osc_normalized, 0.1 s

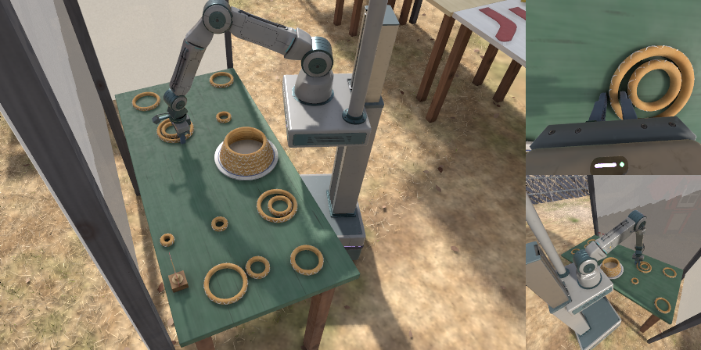R 603 31 14, 6 -10 -99, 45 -88 11, 24. Base. Camera 293 1309 1207, -2 -66 -75, -100 3 0

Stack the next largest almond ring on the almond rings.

[0.000, 0.000, 0.000, 0.000, 0.000, 0.000, 0.62, 0.000, 0.000, 0.000]
